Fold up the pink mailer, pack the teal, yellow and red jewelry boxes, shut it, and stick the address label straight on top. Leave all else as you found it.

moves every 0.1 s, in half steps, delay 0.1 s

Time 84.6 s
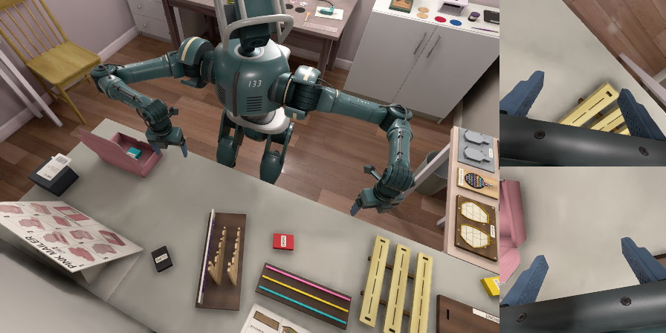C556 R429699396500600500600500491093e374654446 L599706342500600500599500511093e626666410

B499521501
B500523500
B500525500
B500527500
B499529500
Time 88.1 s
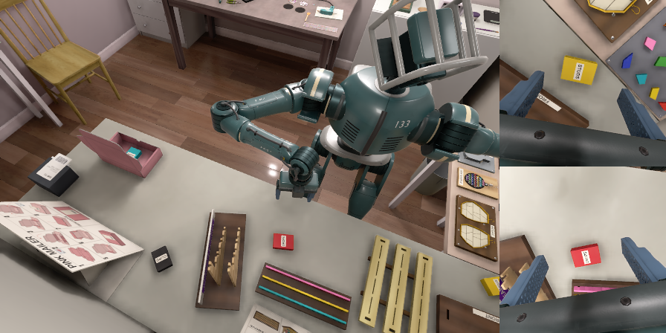C556 R537699351500600500600500492093e481654400 L708706299500600500599500512093e733666368

B500504501
hold
hold
hold
hold
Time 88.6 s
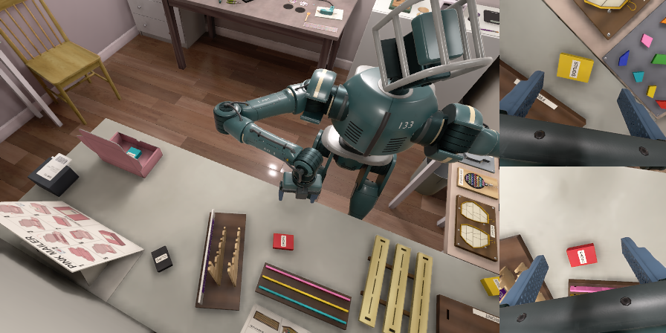C556 R539699351500600500600500492093e482654400 L709706298500600500599500512093e734666367

hold
R493518482 L495528493
R486536465 L490554486
R483548452 L491560482
R481552448 L492548486
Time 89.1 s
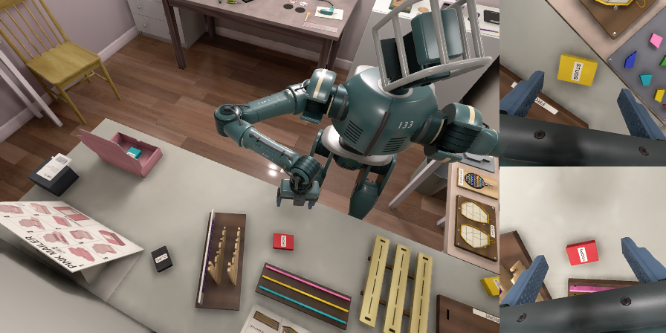C556 R537705346500600500600500492093e482656398 L708714296500600500599500512093e734665367

R481550452 L495526493500502500500
R482546456 L498508498
R485538463
R487528471
R495516485
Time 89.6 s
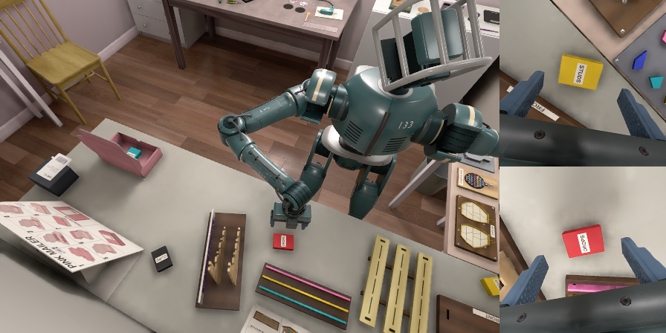C556 R532718333500600501600500492093e486662392 L707719295500600500599500511093e734664365

hold
hold
hold
R496532487 L500532488
R496566477500502500497 L502566478500498500497
R498584479e513530484 L502582478
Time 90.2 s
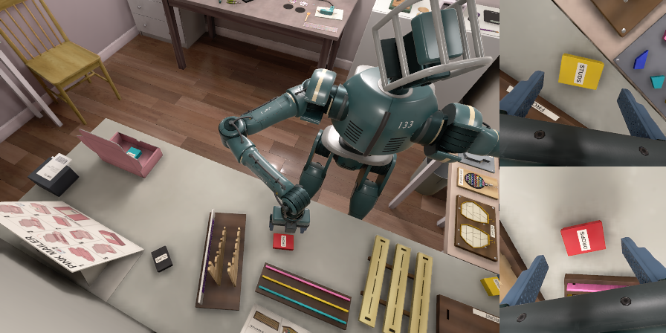C556 R531723330500600500600500492093e487666391 L707724293500600500599500511092e733663362

R499582486 L501580484498500500497
R497570493498500500497 L500566492
R498554498 L500550498500500500497e495488481
R500528500500500500497 L500528500e498488489
L500508500500500500497
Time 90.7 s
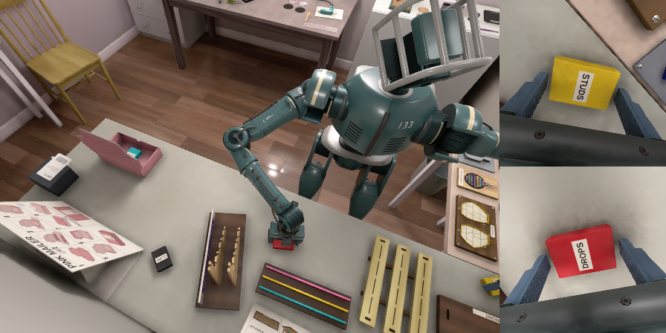C556 R531742328500600500600500491084e489672389 L708742291500600501599500511084e732659356

R500500500500500500497
L500498500500500500497
R500500500500500500497
L500500502500500500497
R500498500500500500497
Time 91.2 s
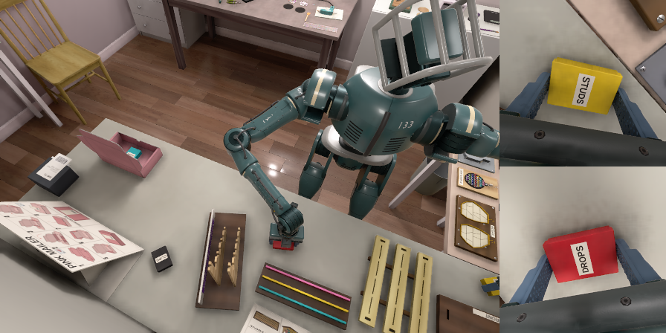C556 R531742328500600500600500492078e489672389 L707742290500600500599500511078e731659356

L500500500500500500497
R500500500500500500497
hold
R500496500 L500494500
R500472500500496500500 L500466500
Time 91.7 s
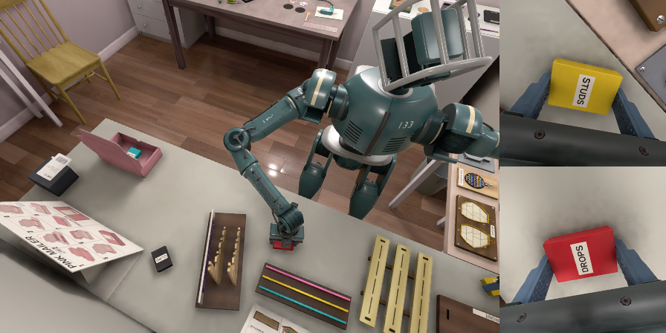C556 R531742328500600500600500492073e489672389 L707741291500600500599500511073e732659356

R500446500500490500500 L500436500500502500500
R500442500500478500500 L498418502500514500500
R500452500500468500500 L493414503500526500500
R500456500500464500500 L477420506500534500500
R502456500500462500500 L459430511500536500500
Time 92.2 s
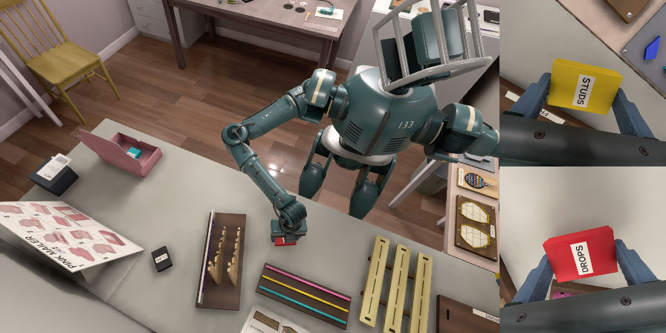C556 R531728328500600500599500514073e488666389 L705721291500600500600500494073e733660361

R504456501500462500500 L440446517500536500500
R507458503500462500500e498474498 L427462519500536500500
R511460506500464500500 L421472520502536500500
R515462507500464500500 L419476521502534500500
R519462508500464500500 L418478523500536500500
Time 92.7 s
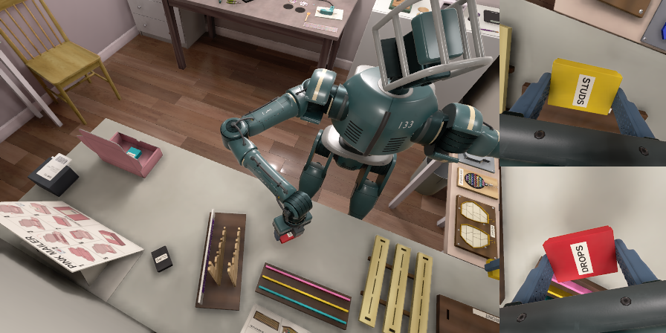C556 R534716329500600500588500548073e487660389 L685710296500600500592500461073e731658355

R522464510500464500500 L421478522500536500500
R526468513500464500500 L421476522500536500500
R528470513500462500500 L419476521500536500500
R530472514500462500500 L419476521502534502500
R530472514500464500500 L423478520502532502500
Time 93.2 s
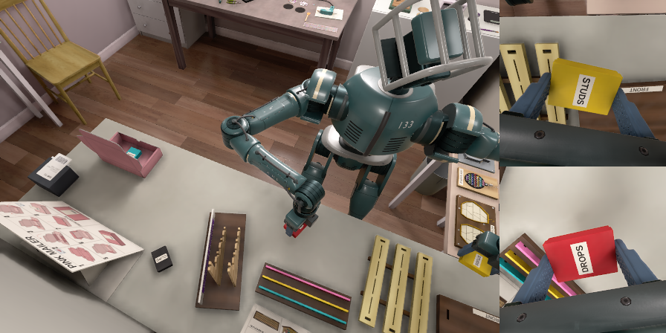C556 R540708332500600500568500574073e488657387 L665704302501600500575499434073e727654346

R532472514500464500500 L434482518500530500500e471474460
R530474514500464500500 L448486515500524500500
R530474516502464500500e506480491 L470490509500512500500
R528474513502466498500
R519484508500480498500
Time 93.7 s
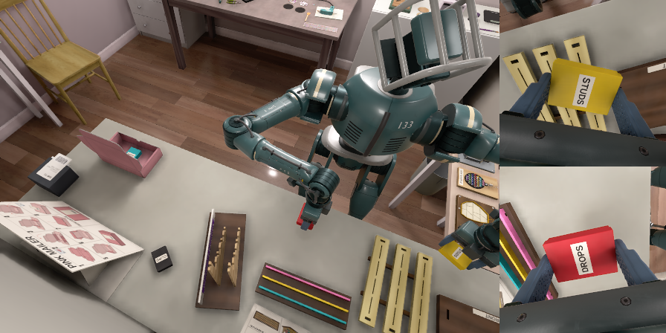C556 R549700336500600500535500594073e491653384 L651700306501600500560500420073e719649336

R506496503500494500500 L502500498500500502500
R500500500
R500500498500500500500 L500500500
hold
B500499500
B500497500
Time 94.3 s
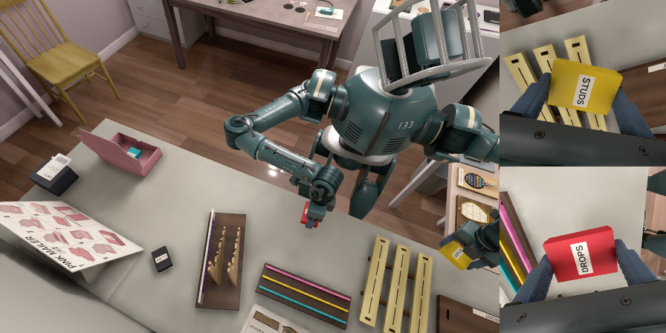C556 R550699337500600500533500595073e491652383 L651700306500600500560500420073e720649336

B500496500
B499494500
B499493500
B499491499
B499489499
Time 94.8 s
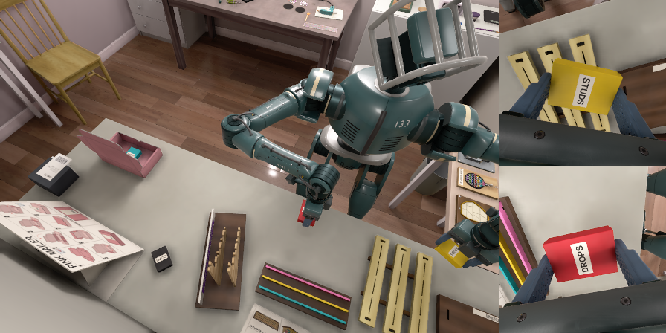C556 R547699338500600500533500595073e489652385 L649700307500600500560500420073e718649337

B499487499
B498486500
B498485500
B498483499
B498481499
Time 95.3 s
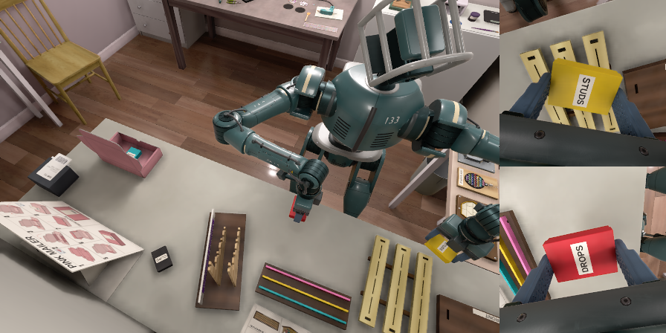C556 R540699342500600500533500594073e482652388 L642700311500600500560500420073e711649341

B498480499
B498479499
B498477499
B498476499
B497475499
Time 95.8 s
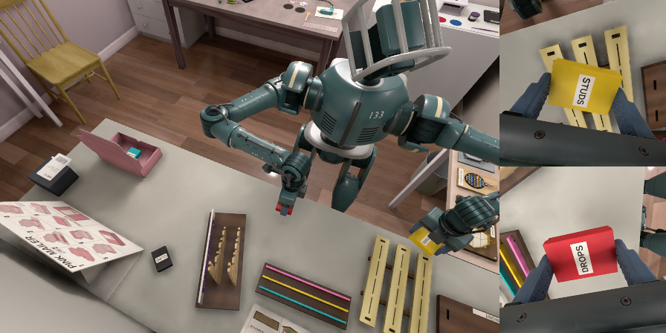C556 R528699349500600500533500594073e470652396 L629700317500600500560500420073e698649347

B497473499
B497472499
B497471499
B497469499
B497468498
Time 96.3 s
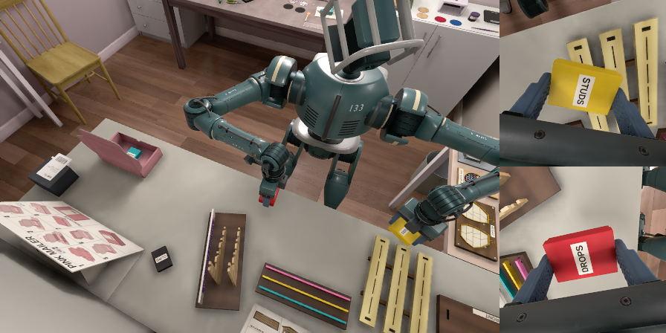C556 R514699357500600500534500594073e456652404 L615700325500600500559500420073e684649354

B496468498
B496467499
B496466499
B496465498
B496464498
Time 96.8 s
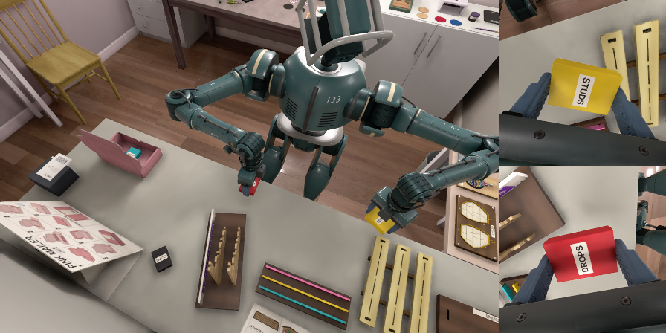C556 R497700367500600500534500594073e439652414 L598700334500600500559500419073e667649363

B497463499
B497462499
B496462498
B495462498
B496461498
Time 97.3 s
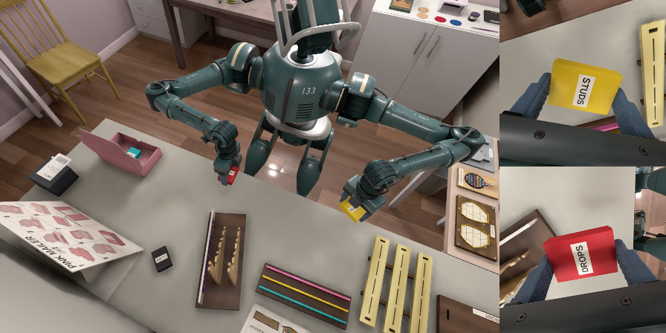C556 R478699377500600500535500594073e421652426 L579700344500600500558500419073e648649373

B496460499
B496460499
B496460498
B496460498
B495460498
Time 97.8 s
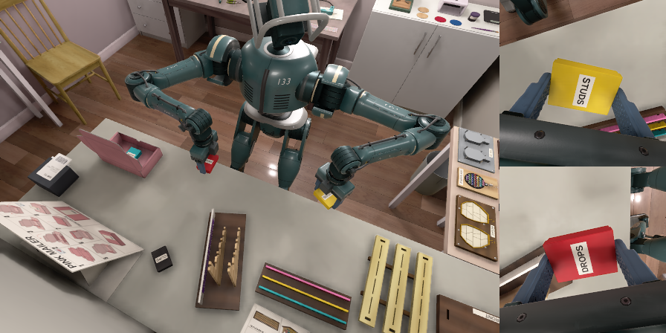C556 R458699389500600500535500594073e401652438 L559700355500600500558500418073e628649383

B495460498
B496460498
B496460499
B496460499
B496460498
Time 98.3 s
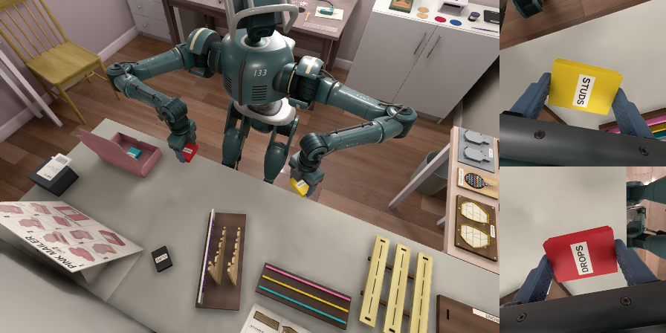C556 R441700400500600500536500593073e386652447 L541700365500600500557500418073e613649392

B496461498
B496461498
B496461499
B496462499
B496463498
